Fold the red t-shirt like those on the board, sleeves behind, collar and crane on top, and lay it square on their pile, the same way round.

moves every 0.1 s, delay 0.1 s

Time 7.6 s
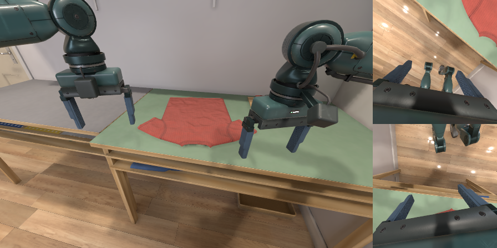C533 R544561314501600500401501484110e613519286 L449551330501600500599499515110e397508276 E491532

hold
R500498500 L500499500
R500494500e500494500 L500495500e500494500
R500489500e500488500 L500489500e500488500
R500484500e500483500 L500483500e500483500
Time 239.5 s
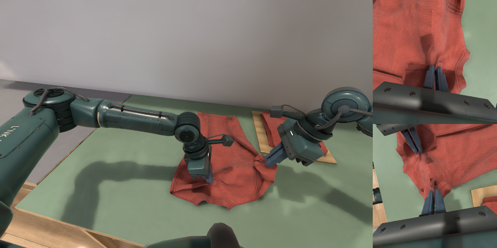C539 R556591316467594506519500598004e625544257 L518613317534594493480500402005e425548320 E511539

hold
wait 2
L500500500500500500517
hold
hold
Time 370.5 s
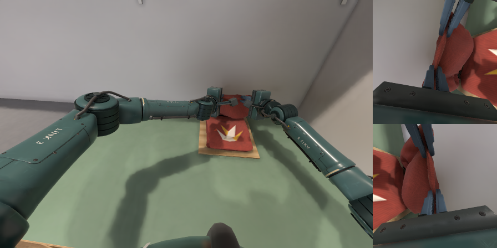C539 R559584401471525592503404527007e594580277 L537585402546526585497596473007e447552321 E511539

hold
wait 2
R499508491498500500500 L499508491498500500500
R497517481496500500500 L498516481496500499500
R497522477496501500500 L497520477495500500500e491504500
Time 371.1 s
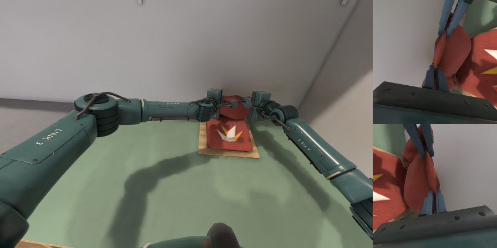C539 R558588397470528591503405530007e595583274 L537588399546528584497595470007e445553321 E511539

R498521478496500501500 L498520477495500500500e493503500
R498522478495500501500 L498521478495500500500
R498522477495500500500 L498522477495500501500
R497522477496500500500 L497522477495500501500
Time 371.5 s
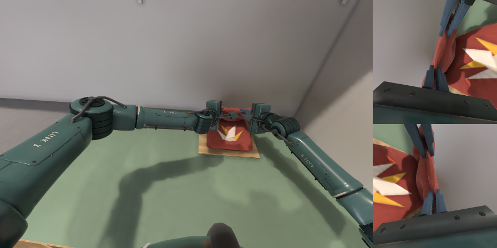C539 R557597387471534589504407537007e598589266 L536597389546534582497593463007e442555321 E511539

R497521478495500500500 L497521477495500500500
R498520479495500501500 L498520479496500500500
R498519481496500501500 L499518481496500501500
R498517482496500500500 L499516482495500501500
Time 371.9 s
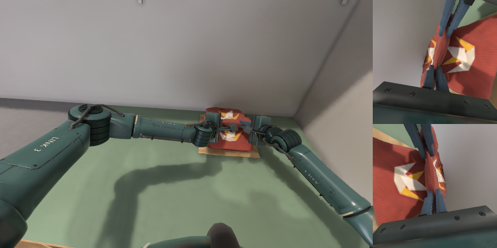C539 R556606377470539587505410543007e600594259 L535606379546540579496590457007e440560320 E511539

R498514484495500500500 L498514484495500500500
R498511486495500500500 L498512485495500500500e499500500
R499510488495500500500 L498509488496500501500e499499500
R500505493 L500505493497500500500e499499500
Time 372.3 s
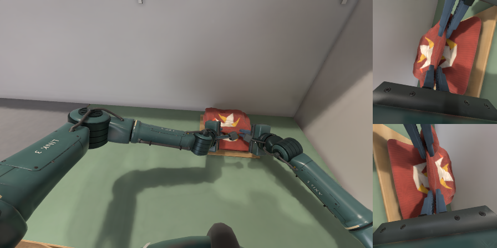C539 R556611371470545584504413549007e601595255 L535611373545545577496587451007e439561320 E511539

hold
L500500500
R500500500
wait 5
R499501497498500501500 L498501497499500501500
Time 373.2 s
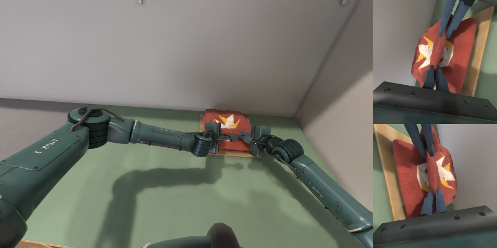C539 R556612370470546584504413549007e601595255 L535612372546546576496586450007e439560320 E511539

R498502494497500501500 L497501494
R499502492 L498501492499501501500
R500501491 L499501491
R500501491 L499501490
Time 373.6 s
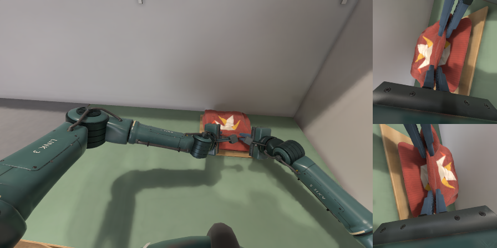C539 R555612367470548583505414551007e602595253 L534612369546548575494586449007e438560320 E511539

R499501490 L499501490
R499501490 L499501490
R499501491 L499501491
R499501493 L499502493
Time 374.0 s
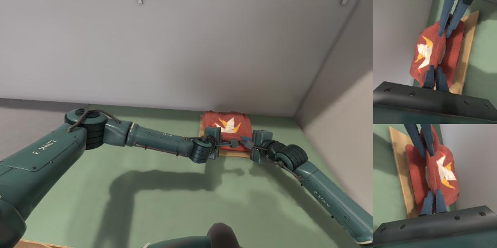C539 R555613363470548583505414551007e603596249 L534613365546548575494586449007e437561319 E511539

R500501495 L499501494
R500501497
L500500499
hold
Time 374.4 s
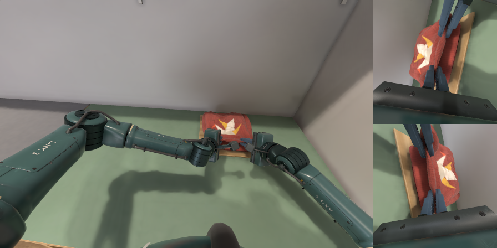C539 R555613362470548583505414551007e604597248 L533613364546548575494586449007e437562319 E511539

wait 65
R500502500500499500517 L500502500500500500518
R500503499 L499504499
R501502498 L499503498
R500501496 L498501496
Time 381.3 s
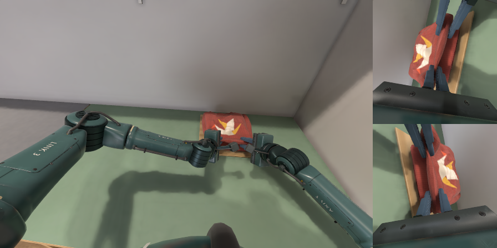C539 R555614361469548582505414551024e604596248 L533614363546548575494586449007e437563319 E511539

R501500492 L497500492
R502499488 L495500488
R503498485 L494499486
R503499483 L494498484
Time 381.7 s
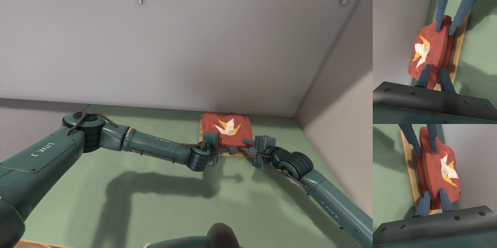C539 R556614356469548582505414551024e606596243 L531614359546548575494586449025e435563319 E511539

R503498484 L494498484e495498500
R503497485 L494497486
R502496489498502499500 L495496490499500500500
R503496493496503498500 L495495494498500500500
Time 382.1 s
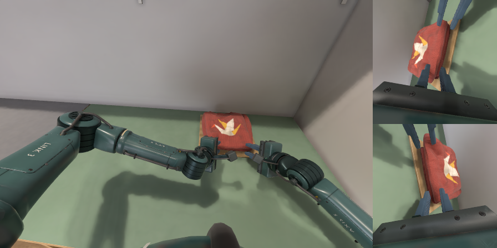C539 R557613350471549582505415552024e609596238 L529613353546548575494585448025e432563318 E511539

R504494496495504497500 L493493496497500500500
R507491496494505497500 L490490496496500501500
R508488495493505496500 L486487497495500501500
R510488496492505496500 L483486499495499500500
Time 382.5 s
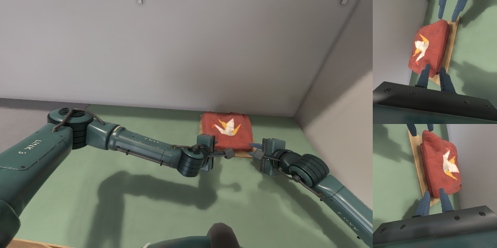C539 R560609348479557579505420559024e609595241 L524608351545553572494582443025e427559319 E511539

R511487497492506496500 L481485500495499500500
R512487498492506496500 L479485501494500501500
R511488500492506496500 L480486503495500501500
R510490501492506496500 L483488504495500500500
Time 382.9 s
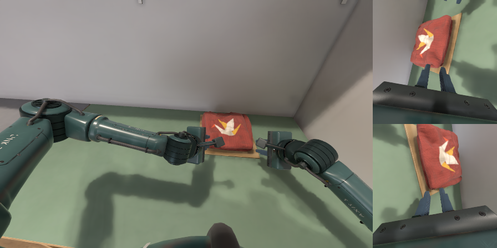C539 R565604347489567573506427568024e610591247 L516602351544559568494578437025e418552317 E511539

R508493502493505496500 L487492504495500500500e487484497
R507495502493505496500 L490494504496500501500e491486498
R505497503494504497500 L494497504496500501500
R503498503496503497500 L497498504497500500500
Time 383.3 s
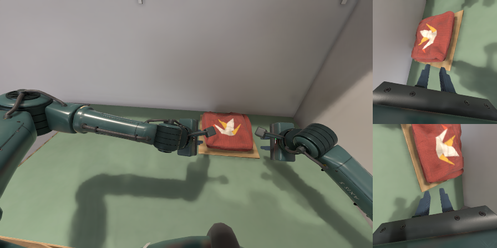C539 R568601348498575566507434575024e609589254 L511599353544563564494573432025e413547316 E511539

R501500501498502498500
R500501500 L500500500499500500500
R500500500 L500500500
hold
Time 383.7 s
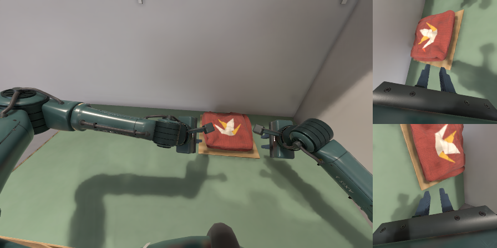C539 R568601348501576565507435576024e608588255 L511599354544564562494572431025e413546316 E511539

hold
hold
R500500501
hold
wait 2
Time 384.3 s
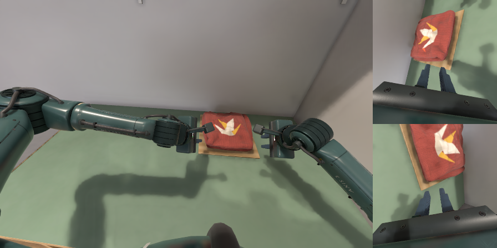C539 R568601348501576565507435576024e608588255 L511599354544564562494572431025e413546316 E511539

R504500509499500500489 L499501509499500501489
R508499518499500501500 L498501519498499501500
R510499524499500501500 L498501526498499501500
R511500527499499501500 L499501528498499502500
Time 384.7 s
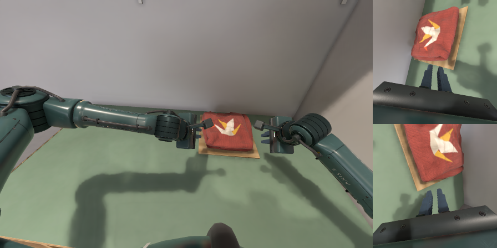C539 R571601355500577564507436577013e607587259 L510599361543566561493570429014e414545316 E511539

R511501528 L498502529497499502500
R512502530499500501500 L498504530497499502500
R511503531499500501500 L499505531497499502500
R511504531499499501500 L499506531496499503500
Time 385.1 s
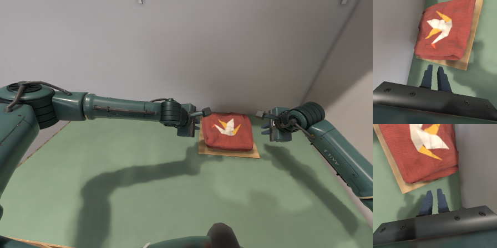C539 R576602368498578562507438578013e603583267 L509601374540570559492566426014e418543318 E511539

R511506530499499502500 L500507530496498503500
R510507529 L500509529496498502500e520498506
R508509527499499501500 L500511526496498502500
R507510526499499501500 L500510524496499502500
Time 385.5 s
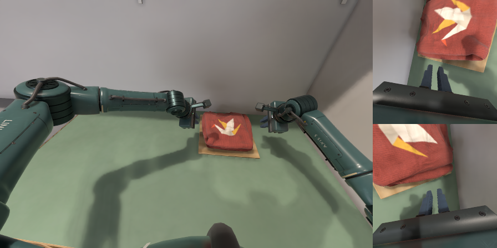C539 R580605381496579561507440579013e597579276 L509604386536575555492561421014e426543320 E511539

R507511523499499501500 L501512521496499503500
R506512520499500501500 L502512519496498503500
R504513517499500502500 L502513515496498502500
R503513514499499501500 L501514513496499502500
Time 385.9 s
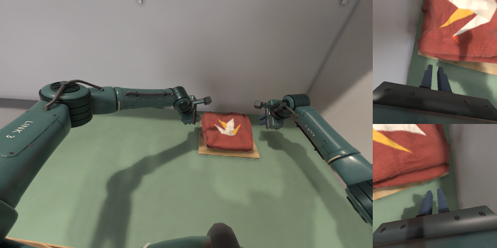C539 R582610391493580559508441581013e591574283 L510610395532580551492555417014e435546322 E511539

R502512511499499501500 L500514511497499503500
R502513509499500501500 L501513508497498502500
R502512507499500501500 L501512506497498502500
R500511504499499501500 L501512504497499502500
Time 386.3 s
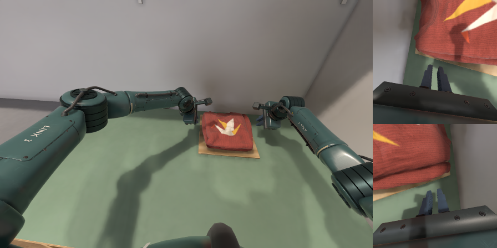C539 R583615395492581557508443582013e585571288 L510615398528584547492551414014e442550322 E511539

R500510502 L501511502498500502500
R500509501499500501500 L501509501498499501500
R500505500
R499501500500500500500 L500501500500500500500
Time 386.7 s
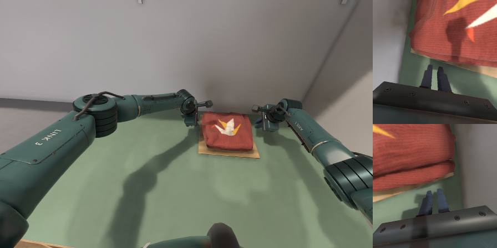C539 R583619396490582556508444583013e582569289 L511619399526586544492548413014e446553321 E511539

R500500500
hold
hold
R498499500 L502499500
R497499501 L504499500
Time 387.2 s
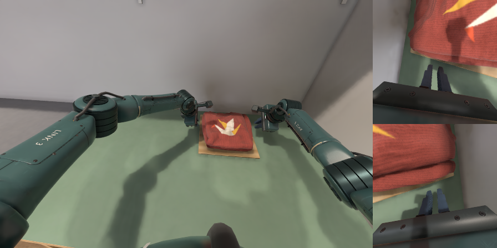C539 R583619396490582557508444582013e582570289 L511619399526586545492548413014e446553321 E511539

R496500501 L505499500
R494499501 L506500500
R493499500 L506500499
R493500500 L507500499
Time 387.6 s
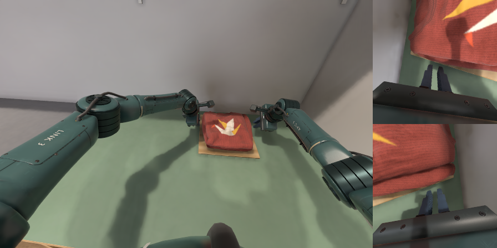C539 R581618396490582557508444582013e582570289 L513619399526586545492548413014e448553321 E511539

R493500501 L508499499
R492499501 L508499499
R492499501 L507499500
R492500501 L508500499
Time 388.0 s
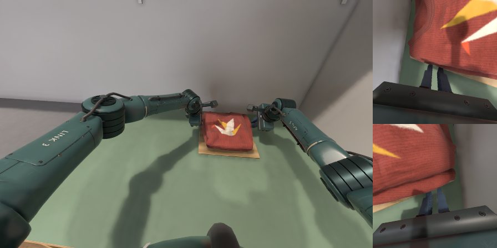C539 R577618396490582557508444582013e581570290 L516619398526586545492548413014e452553321 E511539

R492499501 L508500499
R492499501 L507499500
R493500500 L507499499
R494500500 L507500499
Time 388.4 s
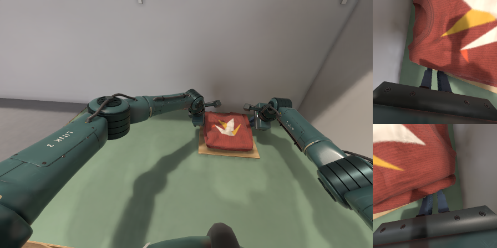C539 R574618397490582557508444582013e580570290 L520618398526586545491548413014e455554320 E511539

R495499500 L506500500
R495499501 L505500500
hold
hold
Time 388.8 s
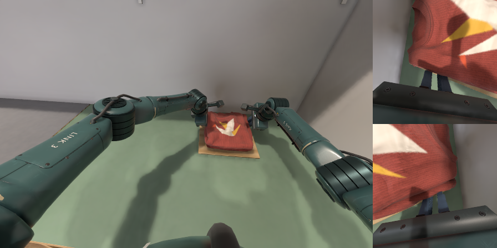C539 R572618397490582557508444582013e579570290 L522618398526586545491548413014e457554320 E511539

hold
hold
R502501500 L497500500
R504502499 L493500500
R506502499 L490500501e490495502
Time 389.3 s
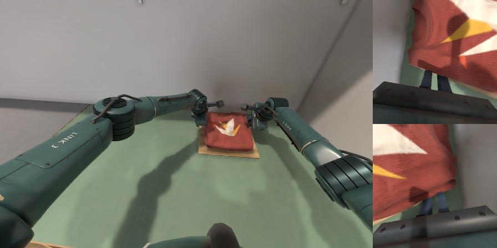C539 R572618397490582557508444582013e579571290 L521618398526586545492548413014e455554320 E511539

R507503499 L489500500
R509502499 L488499501
R510502498 L487500500
R511501498 L487499500
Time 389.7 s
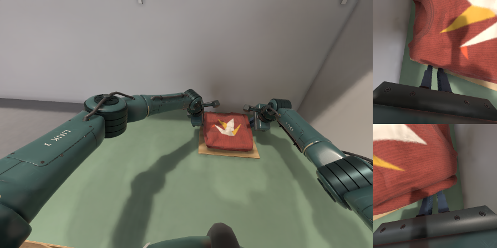C539 R576619396490582557508444582013e581571290 L516618398526585545492548413014e450552321 E511539

R511501498 L487499500
R511500498 L488498500
R511500498 L489499499
R510500498 L491499499
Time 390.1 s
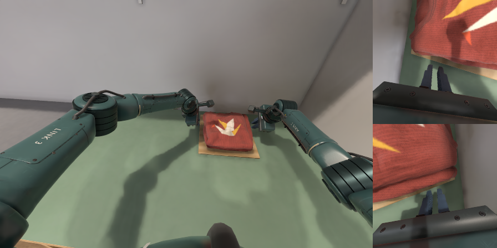C539 R581619395490582557508444582013e583570289 L511618398526585545492548413014e444551322 E511539

R509500498 L493499500
L496499500
hold
R500500500
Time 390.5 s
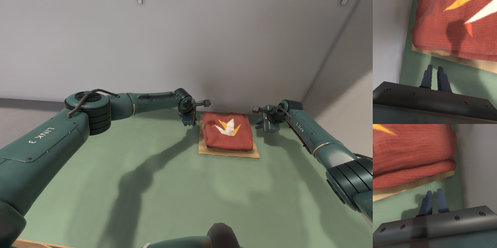C539 R584619395490582557508444582013e584570289 L508617398526585545492548413014e442551322 E511539

hold
R500499501 L501500501
R500498503502499501500 L501500507501500500500
R500497506503499501500 L502500513503501499500
R501498508504498502500 L503501517504501498500
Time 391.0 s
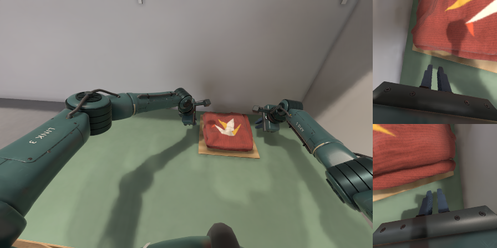C539 R584619396489581558508443581013e583570289 L508617400526585546491549413014e444552321 E511539

R499496509505498502500 L505501517505501497500
R498496508505498502500 L506501515506501497500
R497497508506497503500 L508501512506502497500
R496498506506497503500 L508500509505501497500
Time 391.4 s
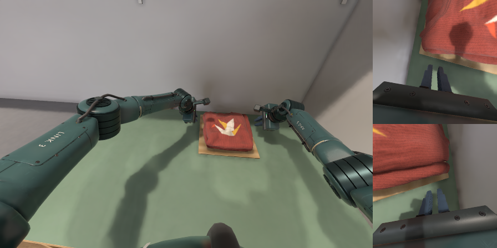C539 R583617399485576563507437577013e581568290 L510618407531580551492556418014e449556321 E511539

R495499505505498502500 L510500505505501498500
R495499503504498502500 L510500502505501498500
R493499502503498502500 L509501500503501498500
R493500501502499501500 L507501499
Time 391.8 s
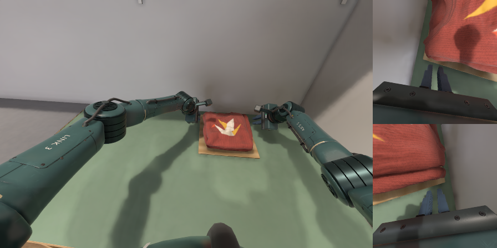C539 R581617401480571568507432573013e581570290 L514618409534575556492562422014e451557320 E511539

R492500501 L507500500501500500500
R492501501 L506499500
R491500501 L505500499
R491500501 L505500500
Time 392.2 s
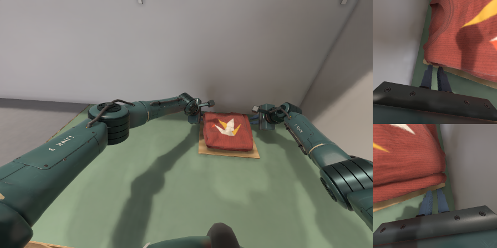C539 R577617402479570568507431572013e581571289 L517618408535574557492563423014e453557320 E511539

R492500501e494504500 L506500500
R492500501 L506500499
R492500501 L505500499
R492500500 L506500500
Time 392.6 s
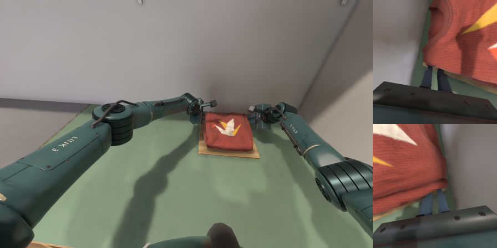C539 R574617402479570569507431572013e579572289 L520618408535574557492563423014e456558319 E511539

R492500500 L507500500
R492501501 L506500499
R492500501 L505500499
R495500501 L503500500
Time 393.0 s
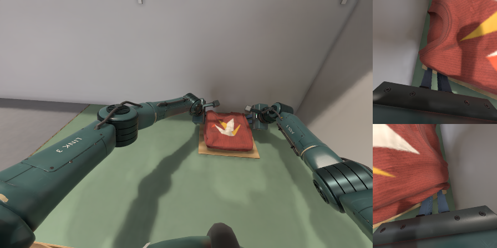C539 R570617402479570568507431572013e578573289 L522618408535574557492563423014e459558319 E511539

hold
hold
hold
hold
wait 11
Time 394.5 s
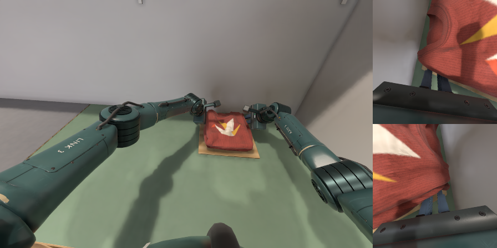C539 R570617402479570568507431572013e578573290 L523618408535574557492563423014e459558319 E511539

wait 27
R502500499 L498500500
R505499499 L495500500500500499500
R509500497 L491499500
R512500496 L489500501e488495503
R515500495 L487500502
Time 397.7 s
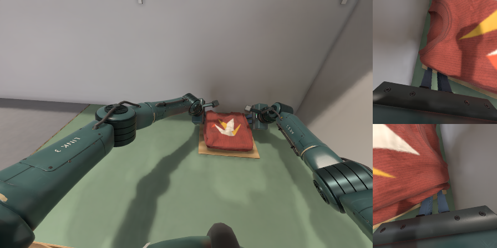C539 R572617402479570568507431572013e580574288 L520618408535574557493563423014e455557320 E511539

R518499495 L485500501
R518500494 L482500501
R518500494 L483500501
R513498495 L486498500
